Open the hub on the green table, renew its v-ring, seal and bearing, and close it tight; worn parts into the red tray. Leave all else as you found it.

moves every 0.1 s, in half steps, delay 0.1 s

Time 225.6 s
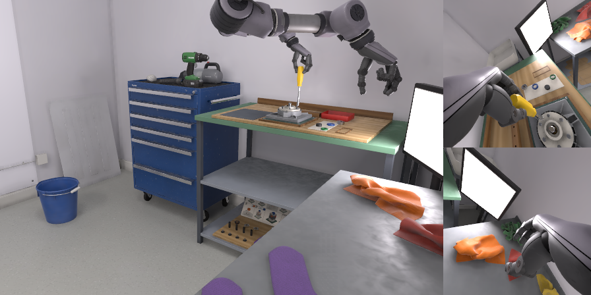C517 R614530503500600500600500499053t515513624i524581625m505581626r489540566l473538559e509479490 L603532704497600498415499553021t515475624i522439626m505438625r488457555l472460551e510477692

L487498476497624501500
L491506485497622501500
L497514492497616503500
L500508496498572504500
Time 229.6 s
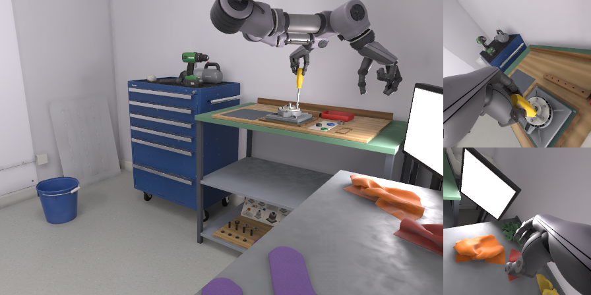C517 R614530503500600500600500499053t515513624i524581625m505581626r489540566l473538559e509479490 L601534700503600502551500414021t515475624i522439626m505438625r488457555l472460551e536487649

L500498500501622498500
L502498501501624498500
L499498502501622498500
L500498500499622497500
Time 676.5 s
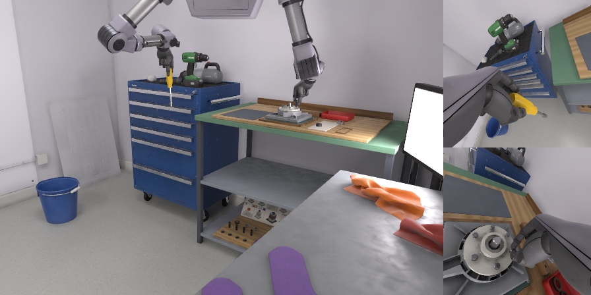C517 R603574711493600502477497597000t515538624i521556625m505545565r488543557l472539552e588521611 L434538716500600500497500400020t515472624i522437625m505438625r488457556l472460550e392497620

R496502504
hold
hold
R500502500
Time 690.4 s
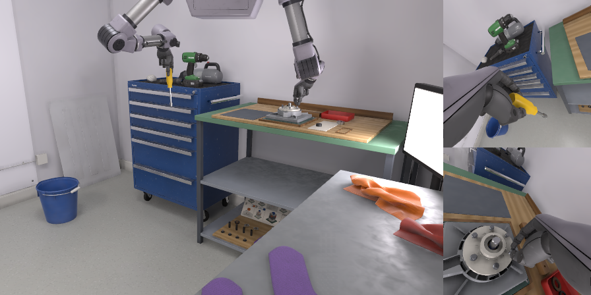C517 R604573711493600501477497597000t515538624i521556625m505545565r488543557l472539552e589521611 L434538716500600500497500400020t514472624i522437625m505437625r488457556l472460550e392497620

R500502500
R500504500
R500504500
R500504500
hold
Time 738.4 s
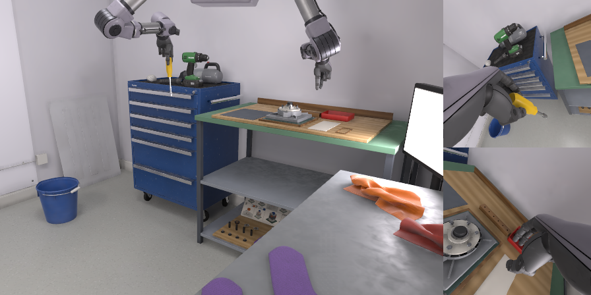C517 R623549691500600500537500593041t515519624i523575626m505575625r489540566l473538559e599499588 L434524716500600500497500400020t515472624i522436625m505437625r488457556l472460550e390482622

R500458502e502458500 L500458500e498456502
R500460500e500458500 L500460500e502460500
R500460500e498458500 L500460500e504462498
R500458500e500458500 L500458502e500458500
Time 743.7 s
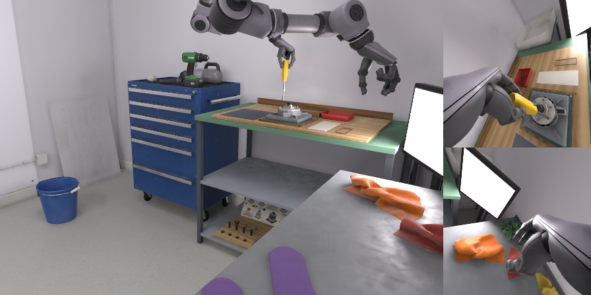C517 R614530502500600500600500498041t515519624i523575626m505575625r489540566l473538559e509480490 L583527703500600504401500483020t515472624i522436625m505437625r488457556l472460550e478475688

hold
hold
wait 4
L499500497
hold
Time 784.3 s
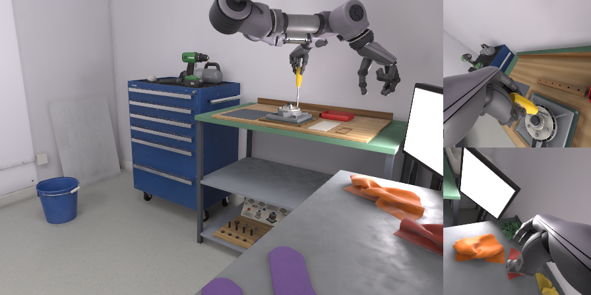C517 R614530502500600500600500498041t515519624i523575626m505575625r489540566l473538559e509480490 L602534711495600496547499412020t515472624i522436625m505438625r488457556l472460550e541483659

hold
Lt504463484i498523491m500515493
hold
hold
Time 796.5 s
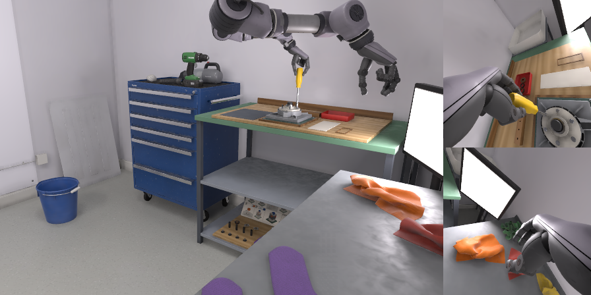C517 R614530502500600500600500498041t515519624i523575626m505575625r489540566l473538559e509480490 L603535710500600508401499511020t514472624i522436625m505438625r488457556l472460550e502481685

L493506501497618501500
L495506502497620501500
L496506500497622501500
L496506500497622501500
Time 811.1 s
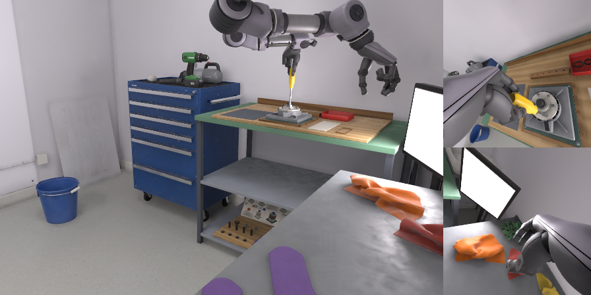C517 R614530502500600500600500498041t515519624i523575626m505575625r489540566l473538559e509480490 L591534696494600500490500401020t516472624i522436625m505438625r488457556l472460550e513492646

L497506497499622497500
L497506497498622499500
L497506497498624499500
L496506498498622499500
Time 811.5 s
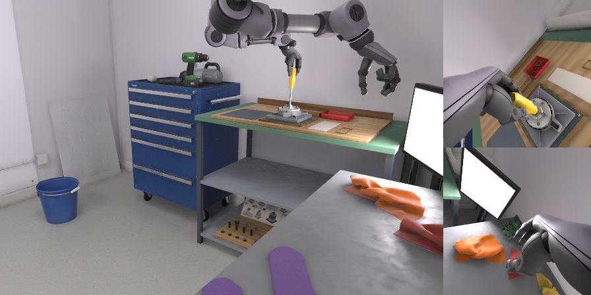C517 R614530502500600500600500498041t515519624i523575626m505575625r489540566l473538559e509480490 L591534696496600505415500447020t516472624i522436625m505438625r488457556l472460550e494490659

L494506499498624499500
L496506500496624500500t504463484
L496506500496622500500
L496506500496620500500
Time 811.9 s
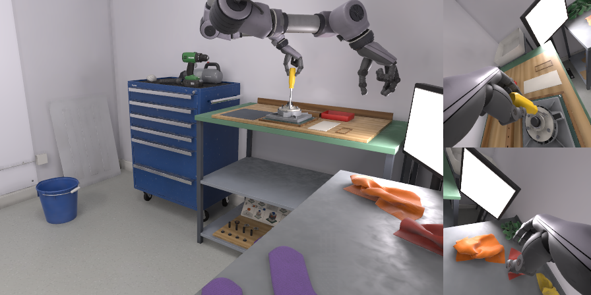C517 R613531502500600500600500498041t515519624i523575626m505575625r489540566l473538559e509480490 L591534696501600507406499533020t515472624i522436625m505438625r488457556l472460550e489480685

L495506502497624501500
L495506502497622501500
L497506501497624503500
L498504499498614504500
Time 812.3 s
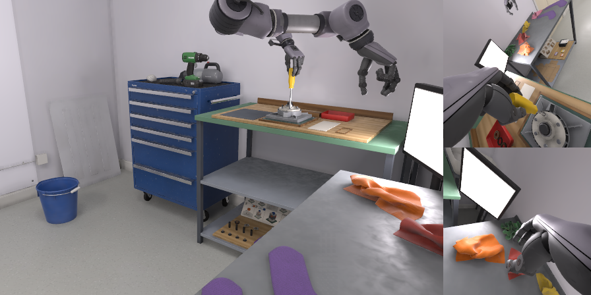C517 R614530502500600500600500498041t515519624i523575626m505575625r489540566l473538559e509480490 L591535696506600503466499594020t515472624i522436625m505438625r488457556l472460550e507476693

L499504497498574504500
hold
L496504500499506502500
hold
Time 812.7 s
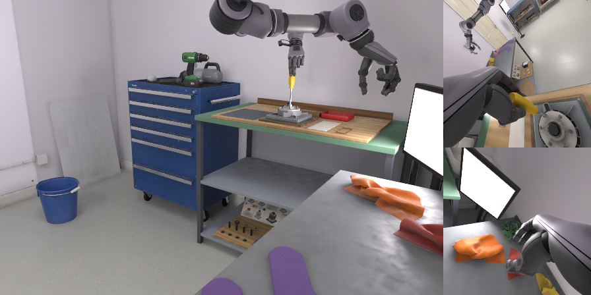C517 R614530502500600500600500498041t515519624i523575626m505575625r489540566l473538559e509480490 L591535696506600499520500598020t514472624i522436625m505438625r488457556l472460550e524478687

L498504499
hold
L498498499
L498494499502492501500
L500496500502450501500
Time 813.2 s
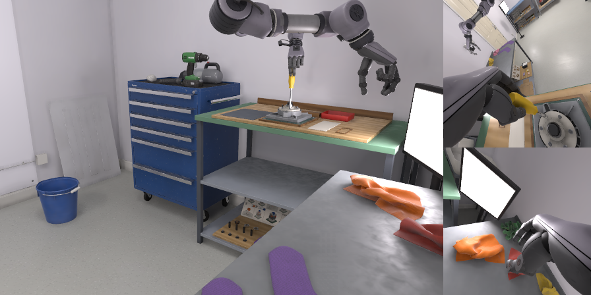C517 R614530502500600500600500498041t515519624i523575626m505575625r489540566l473538559e509480490 L590534696505600498520500598020t514472624i522436625m505438625r488457556l472460550e524478687

L502498501500404500500
L498500499500382500500
L502498496498378499500
L502498496499378497500
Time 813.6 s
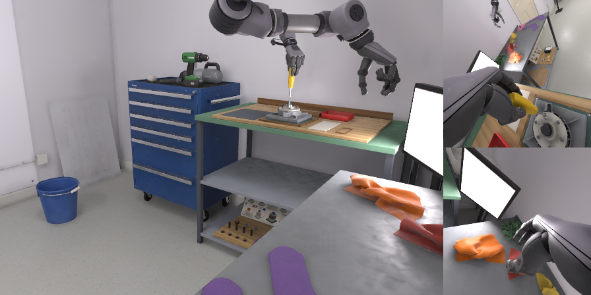C517 R613530502500600500600500498041t515519624i523575626m505575625r489540566l473538559e509480490 L590534696504600503464498593020t514472624i522436625m505438625r488457556l472460550e507476693

L501498498500378496500
L502498496500378496500
L504498495500376496500
L505498498501378498500
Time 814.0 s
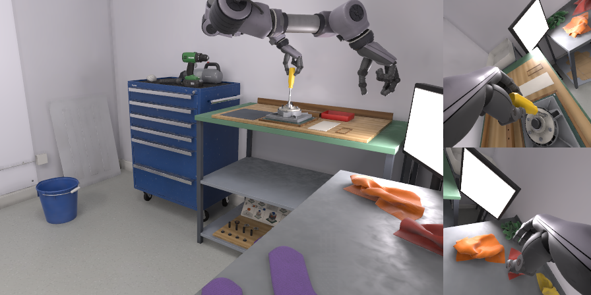C517 R613530502500600500600500498041t515519624i523575626m505575625r489540566l473538559e509480490 L590534696500600505405499530020t514472624i522436625m505438625r488457556l472460550e489479686

L503500499503376499500
L502500501504376500500t507463484
L502500501504376502500
L504498502502376501500
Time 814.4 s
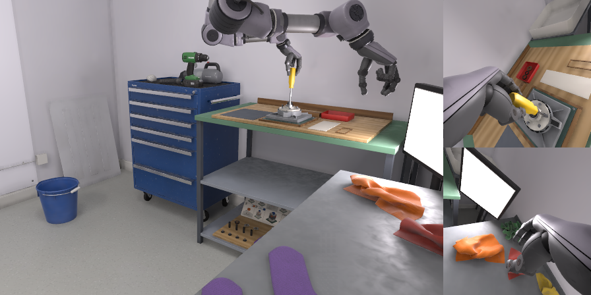C517 R613530502500600500600500498041t515519624i523575626m505575625r489540566l473538559e509480490 L591534696497600503416499446020t514472624i522436625m505438625r488457556l472460550e493490660

L502498501502376501500
L499498502504376502500
L502498501503376503500
L502498501501378503500
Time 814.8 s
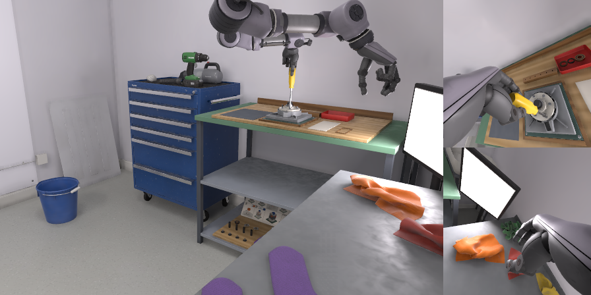C517 R613530502500600500600500498041t515519624i523575626m505575625r489540566l473538559e509480490 L591534696496600499491499400020t515472624i522436625m505438625r488457556l472460550e513492646

L499496502501386503500
L497496501503426503500
L499496502501470503500
hold
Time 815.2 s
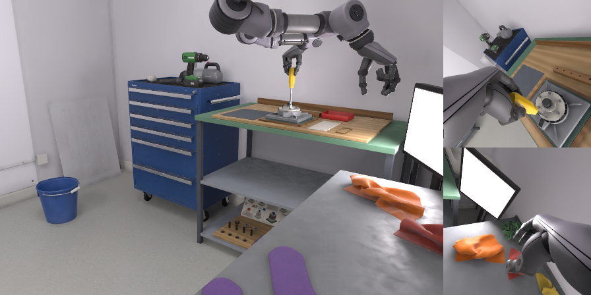C517 R614530502500600500600500498041t515519624i523575626m505575625r489540566l473538559e509480490 L591534696497600497561500421020t515472624i522436625m505438625r488457556l472460550e531488649

hold
hold
hold
L502502501
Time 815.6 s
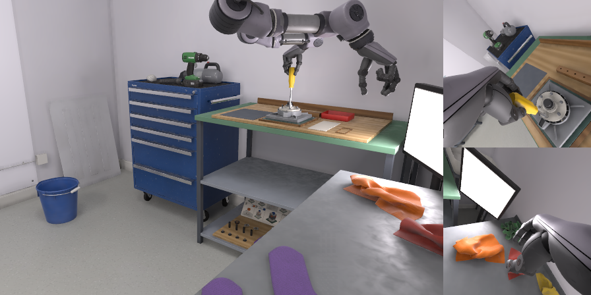C517 R613530502500600500600500498041t515519624i523575626m505575625r489540566l473538559e509480490 L590534696496600497563500422020t515472624i522436625m505438625r488457556l472460550e532488649

L502504501499500502500
L502506501
L501506498500508500500
L501506498500550500500
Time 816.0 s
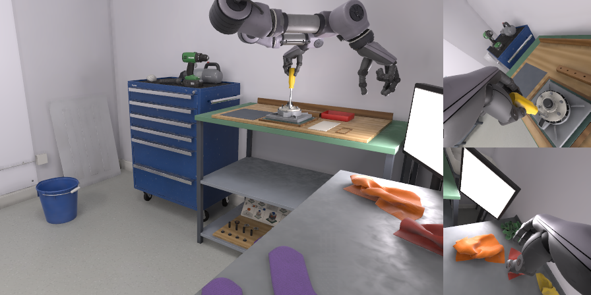C517 R614530502500600500600500498041t515519624i523575626m505575625r489540566l473538559e509480490 L591534697495600497562500422020t515472624i522436625m505438625r488457556l472460550e533488650

L500506496500594500500
L497506497500616500500
L497506497500622500500
L497506497501624498500
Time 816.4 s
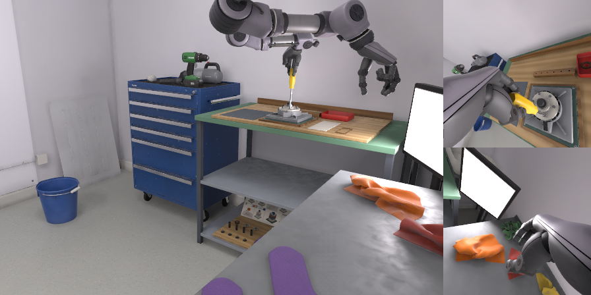C517 R614530502500600500600500498041t515519624i523575626m505575625r489540566l473538559e509480490 L591535696494600500501500400020t515472624i522436625m505438625r488457556l472460550e519491646

L496506494499624497500
L495506496498622499500
L497506497498622499500
L495506498499622497500
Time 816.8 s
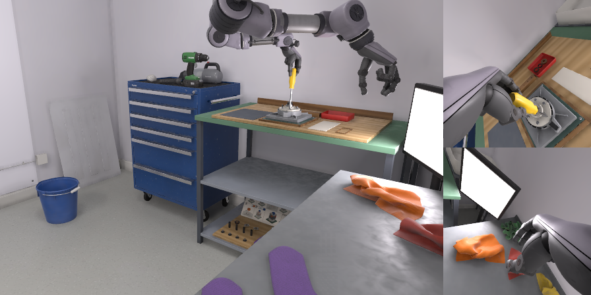C517 R614530502500600500600500498041t515519624i523575626m505575625r489540566l473538559e509480490 L591535696496600505422500437020t515472624i522436625m505438625r488457556l472460550e498492653

L493506497498624499500
L495506498498624499500
L496506500496624498500
L493506501496624500500
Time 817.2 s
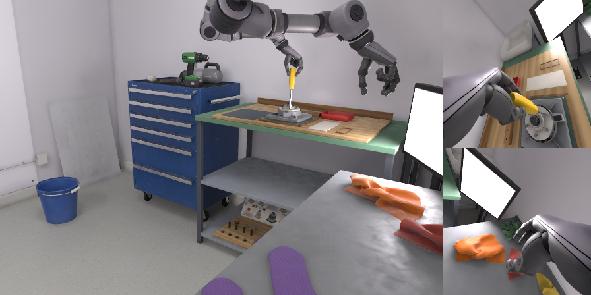C517 R614530502500600500600500498041t515519624i523575626m505575625r489540566l473538559e509480490 L591535695501600507402500522020t515472624i522436625m505438625r488457556l472460550e488483678

L495506502497620501500
L496506500497622501500
L496506500497622501500
L497506501497622503500t504463484
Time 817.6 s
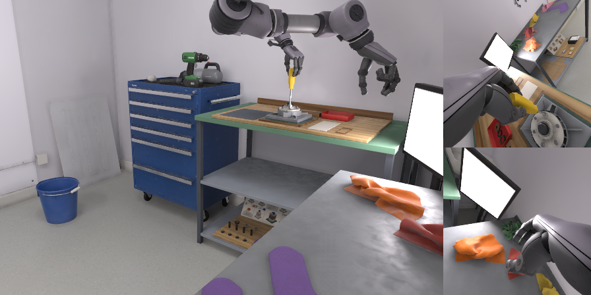C517 R614530502500600500600500498041t515519624i523575626m505575625r489540566l473538559e509480490 L591535696506600504455499589020t515472624i522436625m505438625r488457556l472460550e501476694

L498504499497616503500
L499498497498574504500
L498494499499522502500
L497494501501456503500
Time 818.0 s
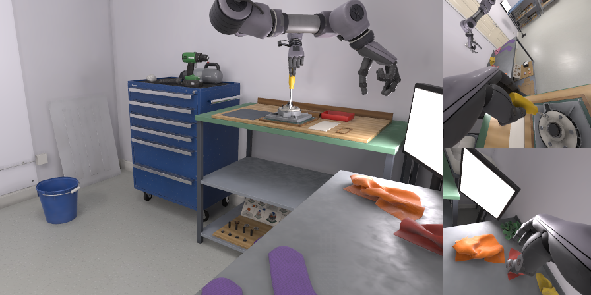C517 R614530502500600500600500498041t515519624i523575626m505575625r489540566l473538559e509480490 L591535696506600498519500598020t514472624i522436625m505438625r488457556l472460550e523478688

L500498500501406503500
L499500497500380500500
L500500496499376497500
L502498496499376497500
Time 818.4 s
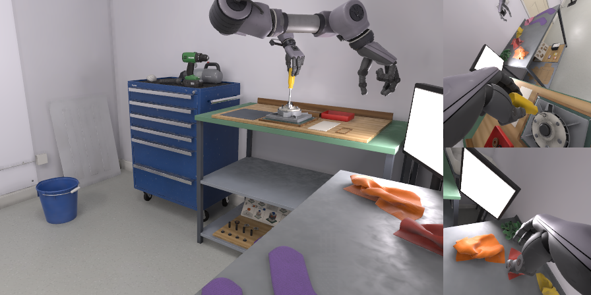C517 R614530502500600500600500498041t515519624i523575626m505575625r489540566l473538559e509480490 L591534696504600503453499588020t514472624i522436625m505438625r488457556l472460550e507476693

L503498497499380497500
L503498497502378496500
L503498497502378496500
L503498497502376496500
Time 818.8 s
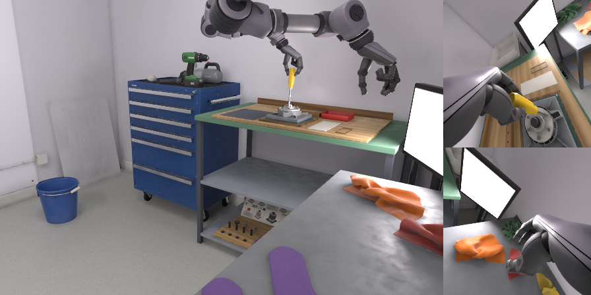C517 R613530502500600500600500498041t515519624i523575626m505575625r489540566l473538559e509480490 L591534696500600505402499520020t514472624i522436625m505438625r488457556l472460550e489479686

L503498499503376499500
L502500501503378499500
L504498502503378499500t507463484
L502498501504378502500
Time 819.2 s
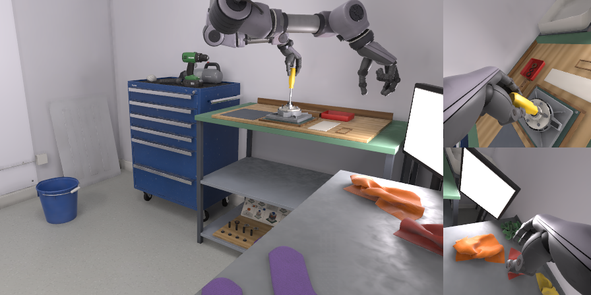C517 R613530502500600500600500498041t515519624i523575626m505575625r489540566l473538559e509480490 L591534696497600503423499436020t514472624i522436625m505438625r488457556l472460550e493490660

L502498501504376502500
L502498501504378502500
L501498503501376503500
L501498503501376503500
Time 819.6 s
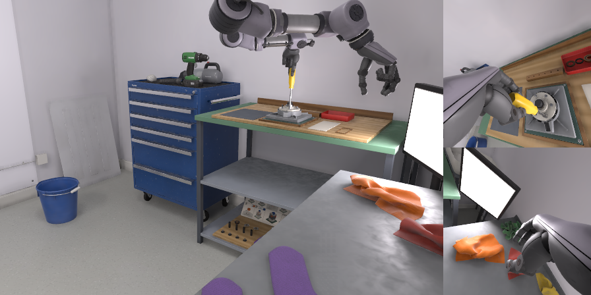C517 R613530502500600500600500498041t515519624i523575626m505575625r489540566l473538559e509480490 L591535696495600499502500400020t515472624i522436625m505438625r488457556l472460550e513492646

L501496503501386503500
L500496500503426503500
L499496502501472503500
hold
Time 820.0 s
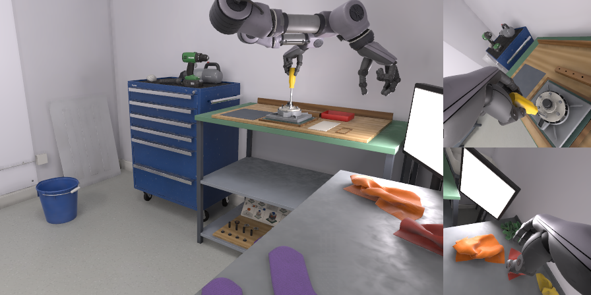C517 R614530502500600500600500498041t515519624i523575626m505575625r489540566l473538559e509480490 L591534696496600497563501422020t515472624i522436625m505438625r488457556l472460550e532488649

L500498500
hold
hold
L500502500
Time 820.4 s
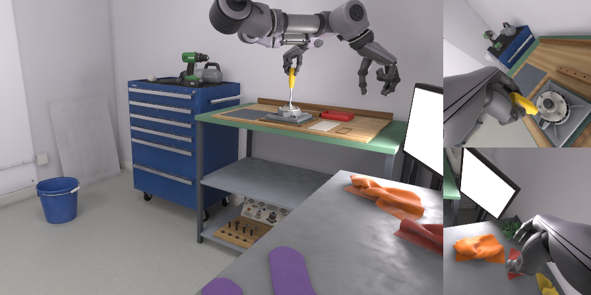C517 R613530502500600500600500498041t515519624i523575626m505575625r489540566l473538559e509480490 L591534696495600497563500422020t515472624i522436625m505438625r488457556l472460550e532488650

L503504499501500498500
L501506498
L498508499500508500500
L500506500498550499500
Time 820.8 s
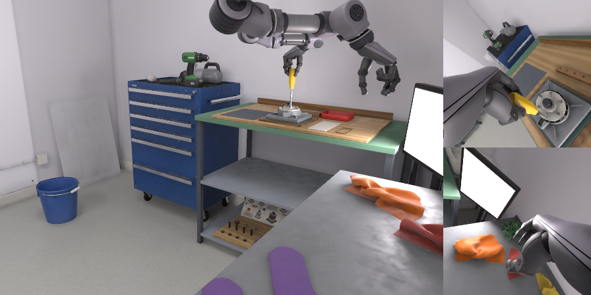C517 R614530502500600500600500498041t515519624i523575626m505575625r489540566l473538559e509480490 L591535696496600497562500422020t515472624i522436625m505438625r488457556l472460550e532488649

L501506498498594499500
L497506497500618500500
L497506497500622500500
L497506497500622500500
